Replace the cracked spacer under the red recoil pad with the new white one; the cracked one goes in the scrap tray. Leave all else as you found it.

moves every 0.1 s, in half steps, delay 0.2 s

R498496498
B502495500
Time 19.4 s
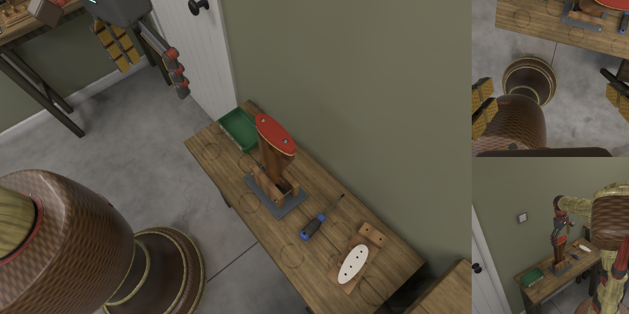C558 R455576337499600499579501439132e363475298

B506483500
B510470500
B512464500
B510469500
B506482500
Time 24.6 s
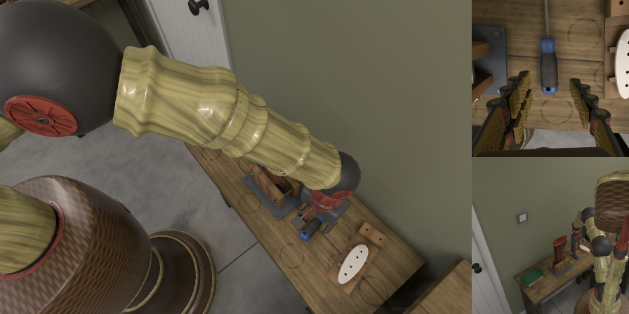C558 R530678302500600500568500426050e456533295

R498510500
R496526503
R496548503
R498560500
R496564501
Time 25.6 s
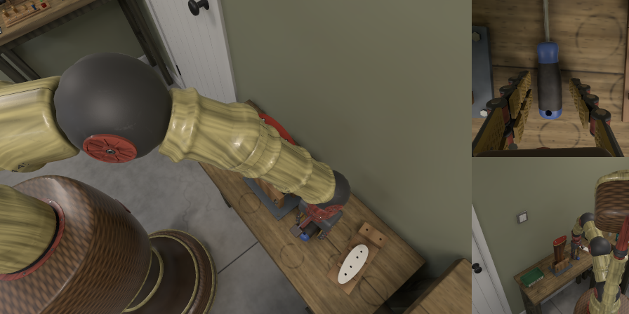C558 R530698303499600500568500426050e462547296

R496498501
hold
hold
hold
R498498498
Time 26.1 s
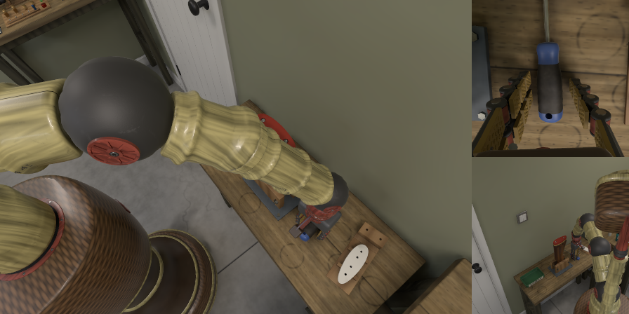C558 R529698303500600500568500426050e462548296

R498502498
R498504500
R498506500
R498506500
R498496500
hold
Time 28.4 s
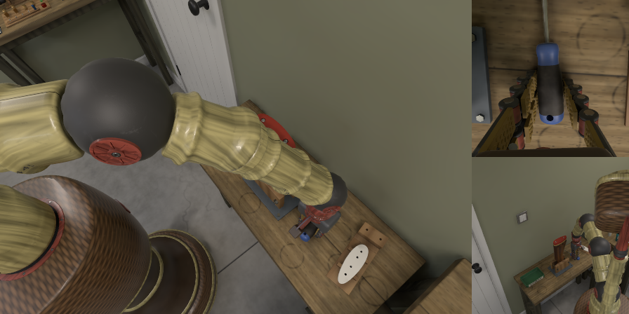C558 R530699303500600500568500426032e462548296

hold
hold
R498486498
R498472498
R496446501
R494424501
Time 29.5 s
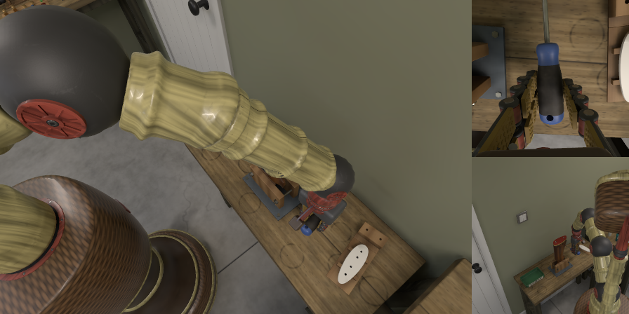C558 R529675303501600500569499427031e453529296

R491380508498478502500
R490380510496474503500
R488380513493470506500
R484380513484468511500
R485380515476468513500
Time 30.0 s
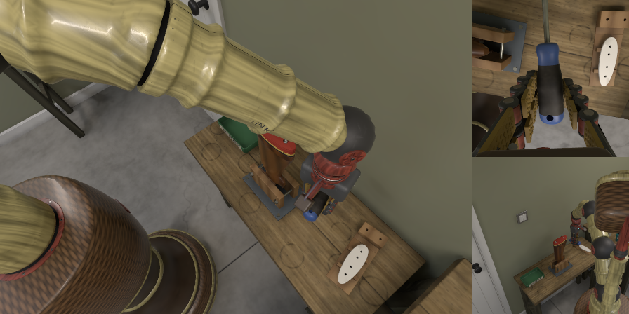C558 R528645305499600498581500441031e442512296

R483382518470470514500
R479382518466470515500
R478382521462470516500
R476384523460470512500
R473386528459468510500
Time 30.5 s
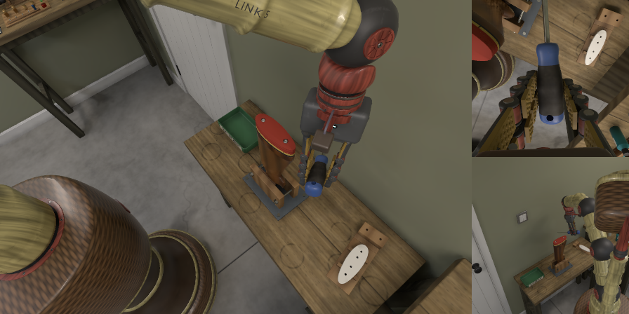C558 R524617309492597477593499464031e436505303

R469386531459468508500
R466388535458470506500
R463390540460470502500
R460396547459470500500
R455400552459470498500
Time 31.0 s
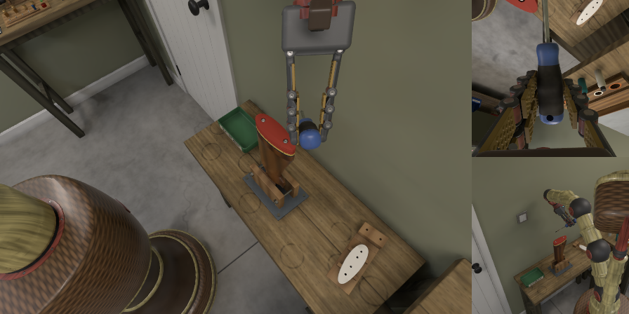C558 R517588317495581442600500492031e428500315

R451410559458470496500
R446420566460468494500
R439440573460470492500
R434462579461470489500
R436498578461470488500
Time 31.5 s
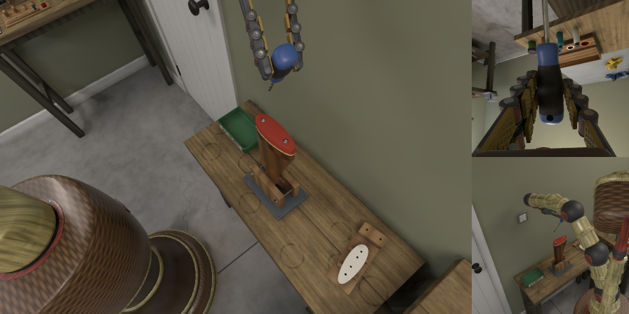C558 R506564331518555419598500521031e413494326

R443530571462470485500
R458560553466472484500
R473572536470474484500
R485562517479480488500
R493542506486486493500
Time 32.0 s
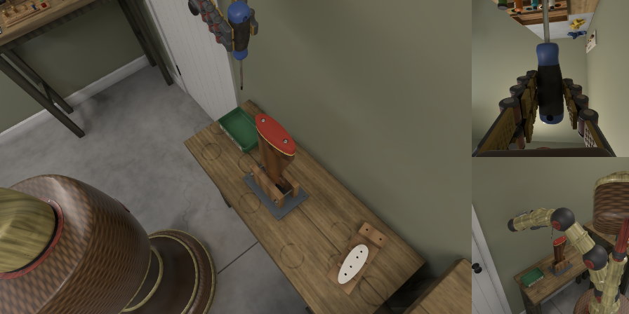C558 R491566350546522414588500547031e403497338

R497520496495494497500
hold
hold
hold
hold
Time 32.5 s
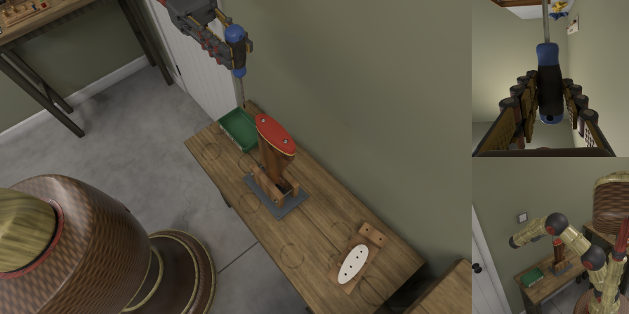C558 R489577353557508418582500557031e403502344

hold
R501498496
hold
hold
R501496496
hold
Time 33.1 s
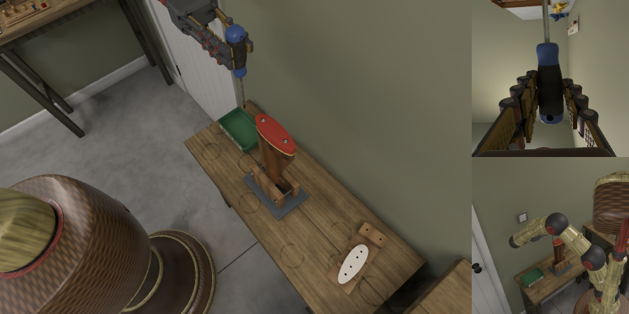C558 R490577353556508418582500557031e403503344

R501496496
R507498493
R518502486500500498500
R530504478
R540506474
R538510474
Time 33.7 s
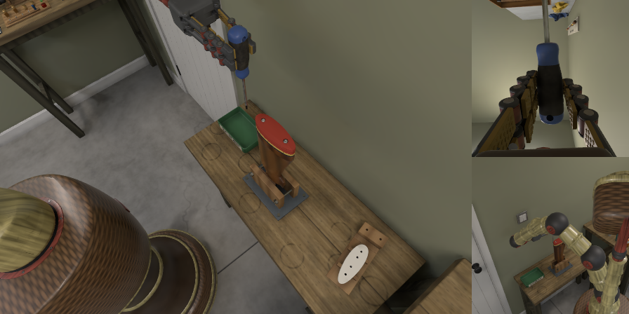C558 R491577352556508418582500557031e404503344

R531514480
R516514489
R503512495
hold
hold
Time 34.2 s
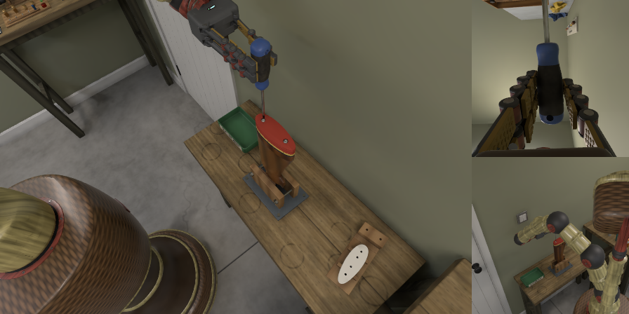C558 R500581347556508418582500557031e409506343

R499498496
hold
hold
R500500498
R498504498
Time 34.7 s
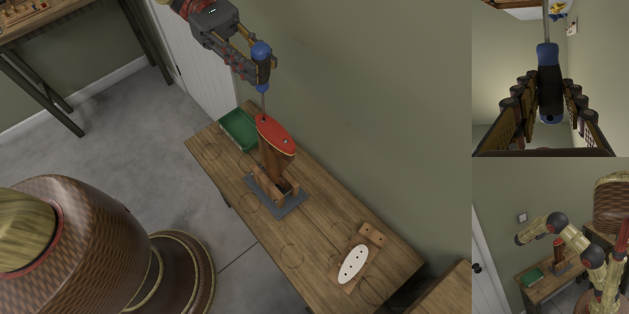C558 R500582347557508418582500557031e409506343

R500508498
R499496496
R501492496
hold
hold
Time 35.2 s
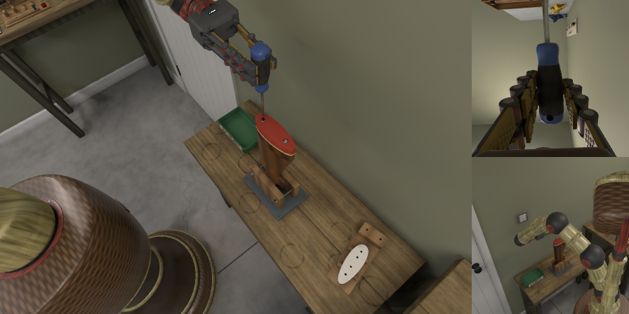C558 R500582347557508418582500557031e409506343

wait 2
R500498498
R500500498
R498502498505500503500
R498502498516500511500
R500500498528500519500
R498502498533500524500
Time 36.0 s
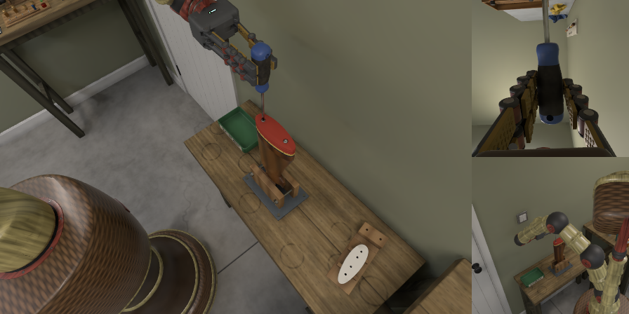C558 R500582347556509418582500557031e409506343

R496504499531498524500
R496506499529498523500
R498508500529500525500
R498510500531500524500
R498510500533500524500
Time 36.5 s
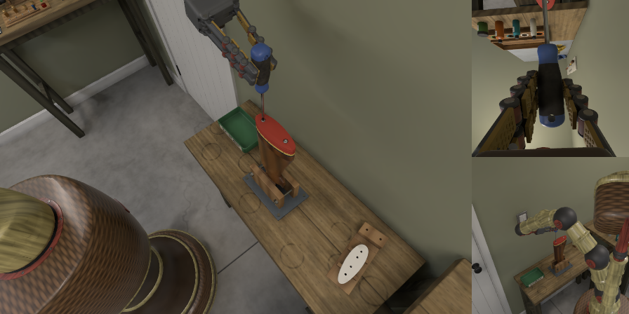C558 R500582347553539425582499557031e404496334

R498510500533500524500
R500512500533500524500
R500512498533498524500
R500510498535498521500
R497510496535500521500
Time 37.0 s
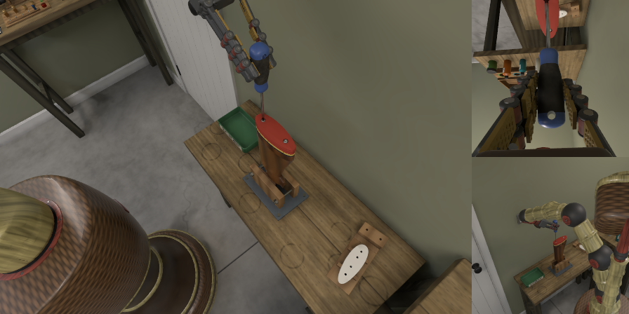C558 R499582347541567439583501556031e402489324

R500512498535500521500
R500512498535500521500
R500512498533500522500
R500512498535498521500
R498510498535498521500
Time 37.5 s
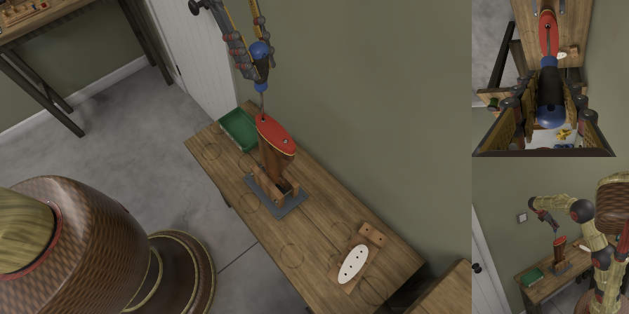C558 R499582347526588461583501556031e402485315

R497510496535500521500
R497510496535500521500
R497510496535500523500
R498508498528500519500
R498508498516500511500
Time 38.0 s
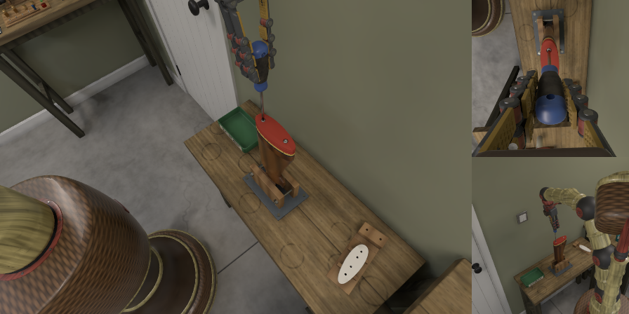C558 R500582347506599490582500557031e406484307

hold
hold
R494494501502500500500
R496492499
R497486496504500499500
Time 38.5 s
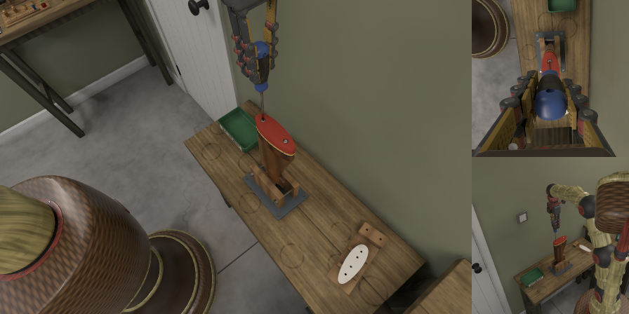C558 R500582347500600499582501557030e407485306

R496484493
R496486493500500498500
hold
hold
hold
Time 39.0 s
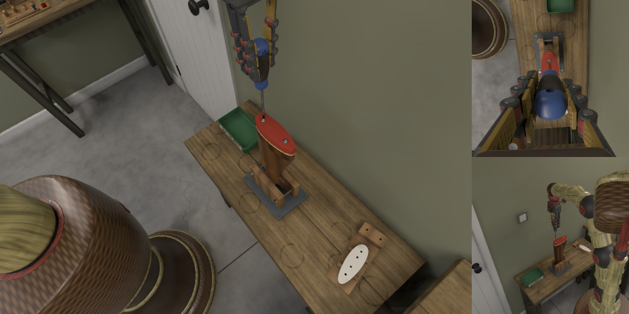C558 R500580346500600500582500557030e406484305

hold
hold
R492494500
hold
hold
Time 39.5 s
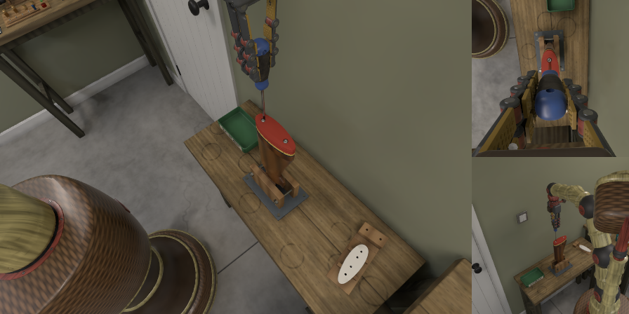C558 R500580346500600499582500557030e406484305

hold
hold
R496496501502548500500
R496494501504596499500
R496494501502614500500
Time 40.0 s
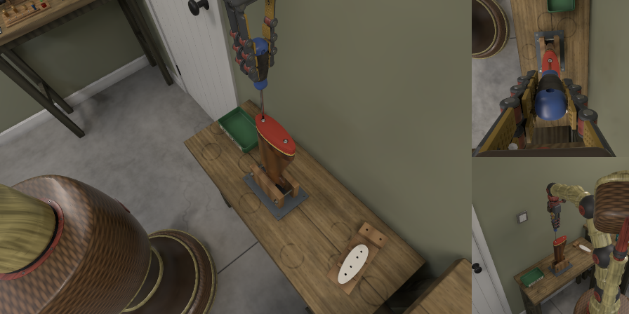C558 R500580347500600500589500546030e406484305

R496494501502614500500
R496496501500616500500
R496496501502616502500
R498496500502616502500
R498496498502616500500
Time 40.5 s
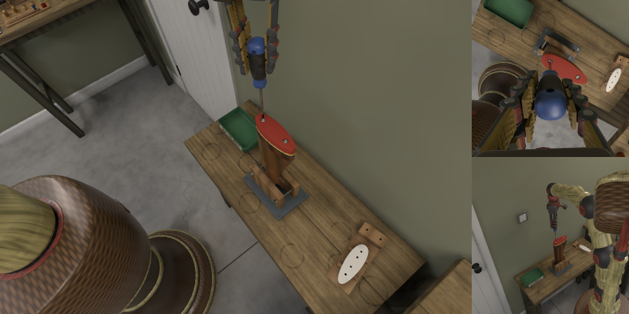C558 R499579347500600500583500445030e405484305

R498496498500616500500
R496496501500616500500
R498496500502616500500
R498496500502616500500
R498496498502616502500
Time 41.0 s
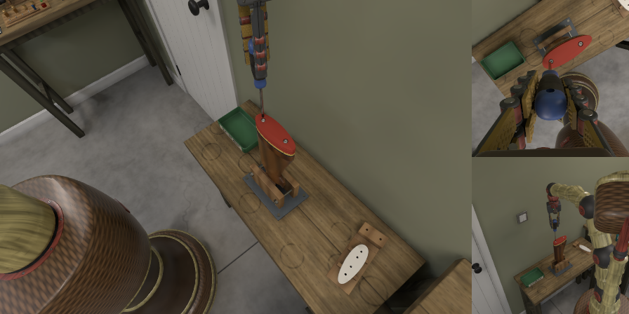C558 R500580347500600499503499400030e406484305

R498496498502616502500
R498496498500616500500
R496496499500616500500
R496496499502616500500
R496496499502616500500
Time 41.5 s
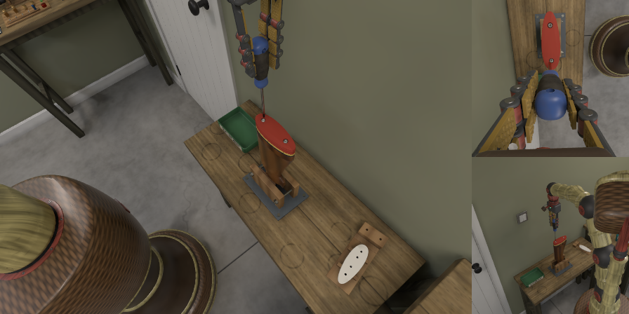C558 R500580347500600499409499459030e406484305

R495496497500616500500
R496496499500618500500
R496496499502618500500
R496496499502608500500
R496496499500568500500
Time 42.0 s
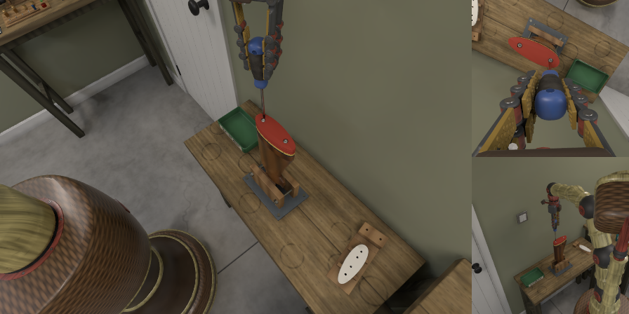C558 R500580347500600500415500552030e406484305

R498496498500526500500
hold
hold
R492496500
R490498500
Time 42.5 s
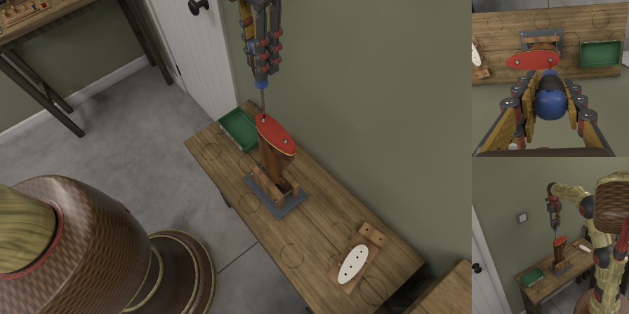C558 R500580346500600500443500582030e406484305

R492502500
R496506499
R498510498
R498512498
R496508499
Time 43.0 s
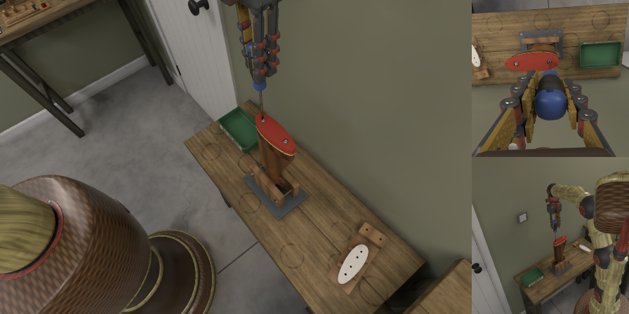C558 R499581346500600500442500582030e406484305

hold
R496506501
hold
R496506501500494500500
R496506499500454500500
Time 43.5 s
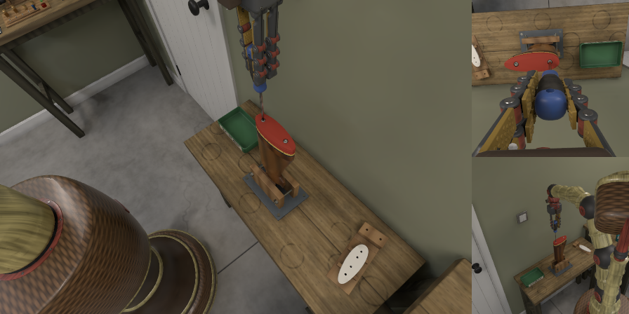C558 R499582346500600500442500582030e406484305

R496508499500410500500
R498508498500390500500
R498508498500386500500
R498508498500384500500
R498508498500384500500
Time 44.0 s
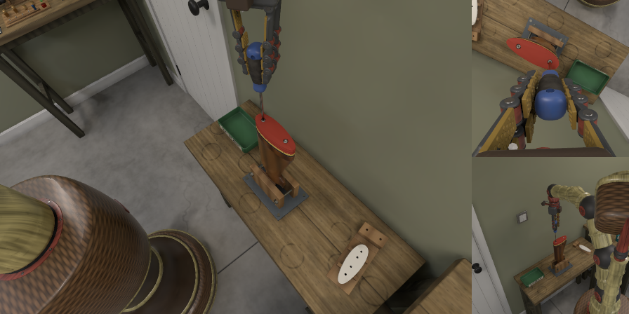C558 R499582346500600500402500522030e406485305

R498508498500384500500
R498508498500384500500
R498508498500384500500
R498508498500384500500
R498508498500384500500
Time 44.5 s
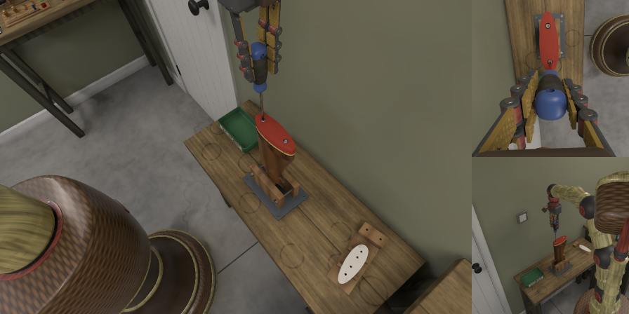C558 R499582346500600500425500434030e406485305

R496508501500384500500
R496508501500384500500
R496508501500384500500
R496508501500384500500
R496508501500384500500
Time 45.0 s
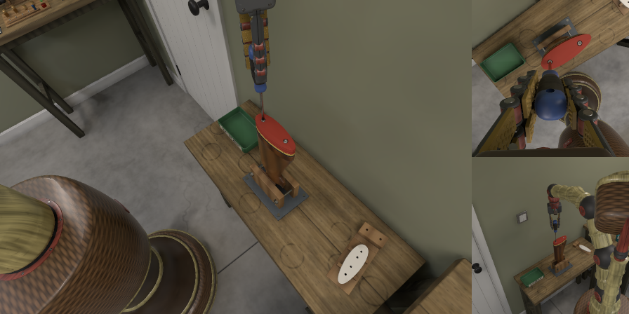C558 R500581346500600500521500402030e406485305

R496508501500384500500
R496508501500384500500
R496508501500384500500
R496508501500384500500
R494510501500384500500
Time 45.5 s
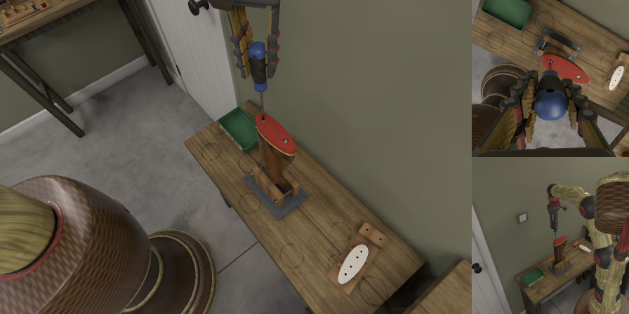C558 R500581346500600500595500469030e406485305

R494510499500384498500
R494510499500384498500
R496510499500384500500
R496510501498384500500
R496510499498384500500
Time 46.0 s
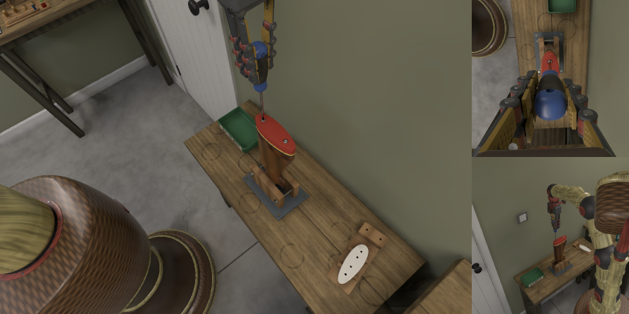C558 R499581346500600500574500568030e406485305

R494510499500384500500
R493508497500392500500
R495498497500430500500
R496490499500480500500
R496488499502542500500
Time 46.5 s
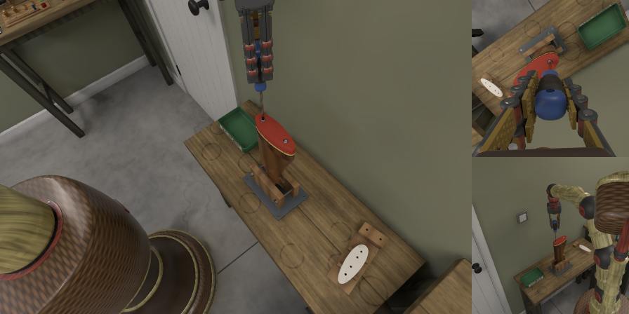C558 R499581346500600500484500599030e406485305

R496486499502590500500
R495490497502612500500
R496494499500616500500
R498498500500616500500
R498498500500616500500
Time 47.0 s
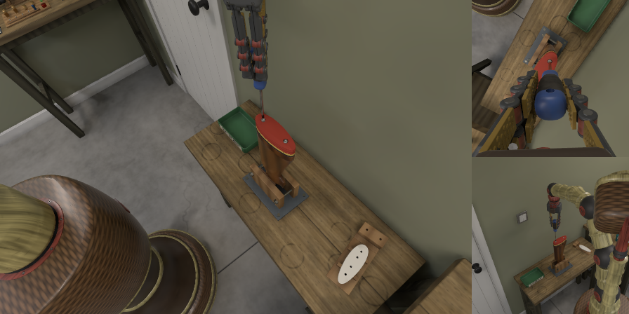C558 R499580346500600500552500585030e405484305

R498496500502616502500
R498494498502616500500
R497494496500616500500
R496496499500616500500
R496496499502616500500
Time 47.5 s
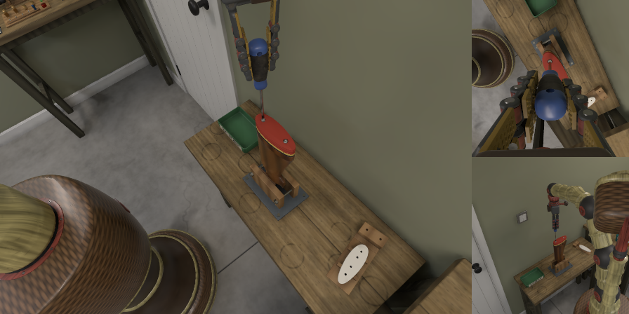C558 R500580346500600500600500496030e405484305

R498496498502616500500
R498496498502618502500
R498496498502618502500
R496496499500616500500
R496496499500616500500
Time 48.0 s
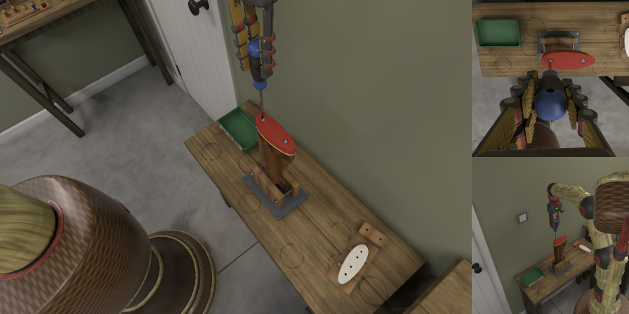C558 R500580346500600500553500415030e405485305

R494496499502616500500
R496496499502616500500
R495496497502616500500
R496496499500616500500
R496496499500616502500
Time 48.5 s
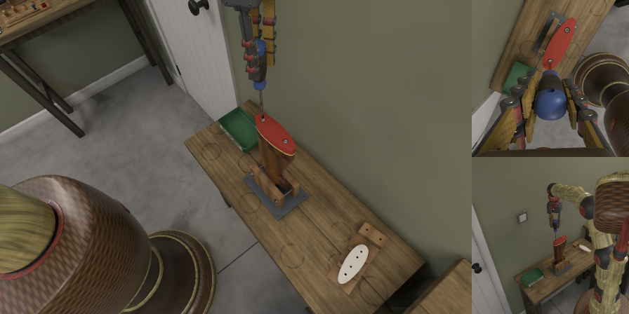C558 R499580346500600500442500418030e405484305

R496496501502610500500
R496500501502570500500
R496502499
R496508499500504500500
R496510501
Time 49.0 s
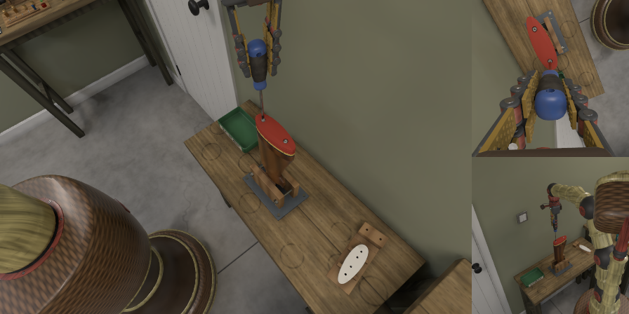C558 R499581346500600500402500478030e405485305

R496508501
hold
hold
R498508498500452500500
R498506498500404500500
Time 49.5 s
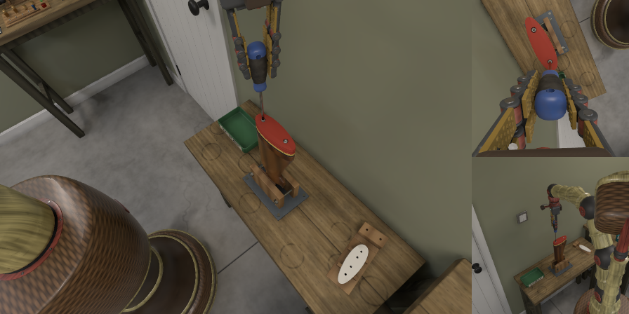C558 R499581346500600500402500479030e406485305

R498506498500384500500
R498506498498382500500
R496506501498382500500
R496506499500382500500
R496506499500382500500
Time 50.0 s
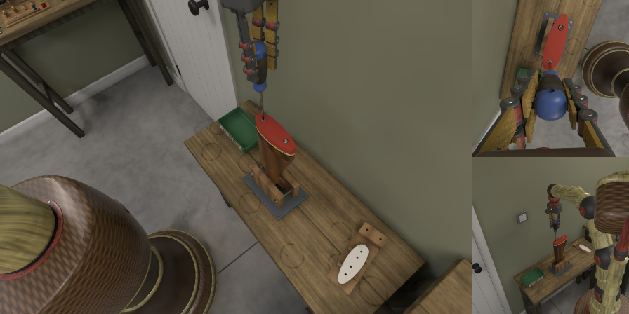C558 R500581346500600500453500412030e406485305

R498506498500382500500
R498506500498382500500
R496506501498382500500
R496506501498382500500
R496506501498380500500
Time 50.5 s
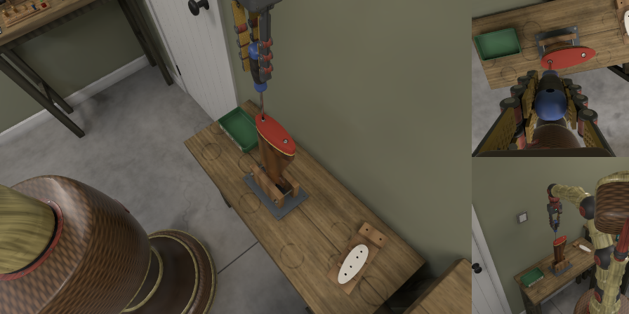C558 R500581346500600500563500422030e406485305

R496506501500380500500
R496506501500382500500
R494506499500382500500
R494506501500382498500
R494506501500382498500
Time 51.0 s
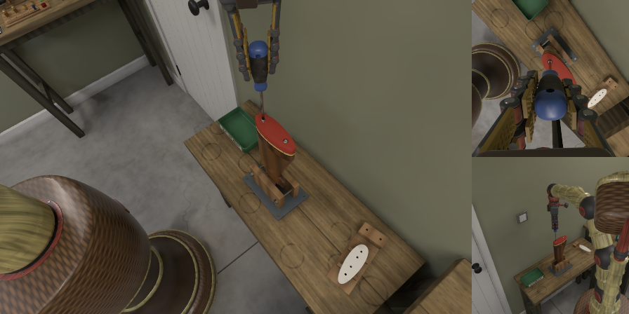C558 R500581346500600500598500518030e406485305

R496506501498382500500
R496506499498382500500
R496506499500380500500
R493506497500380500500
R494504499500390500500
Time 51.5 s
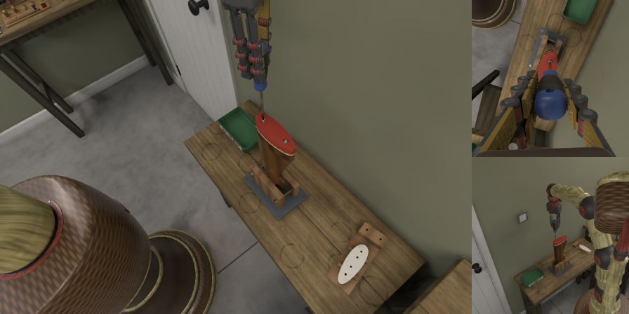C558 R499581347500600500531500595030e406485305

R496496499500430500500
R496488499500480500500
R496486499502542500500
R496488499502590500500
R496494499502612500500
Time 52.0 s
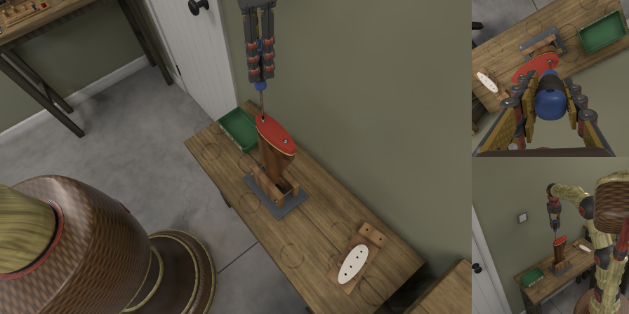C558 R499580347500600500485500599030e406485305

R498496500500614500500
R498496500500616502500
R498496500500616502500
R498496498500616500500
R498496498500616500500
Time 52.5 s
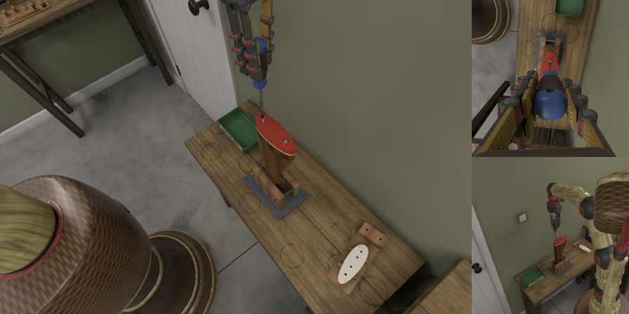C558 R499579347499600500576500565030e405485305

R496496499502616500500
R498496498502616500500
R497496496500616500500
R497496496500616500500
R496496499502616500500
